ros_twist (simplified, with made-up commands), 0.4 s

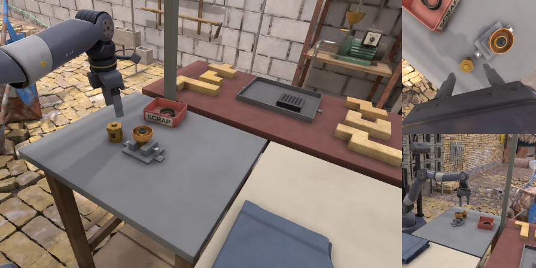R 459 375 123, 9 2 -100, 21 -98 0, 68. Base. Camera 390 -309 500, 39 72 -57, 91 -42 8

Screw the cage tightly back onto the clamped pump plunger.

twist: {linear: {x: -0.012, y: 0.021, z: -0.080}, angular: {x: -0.02, y: 0.15, z: 0.00}}
gripper: {position: 0.068}
cmd_vel: {linear: {x: 0.000, y: 0.000}, angular: {z: 0.000}}
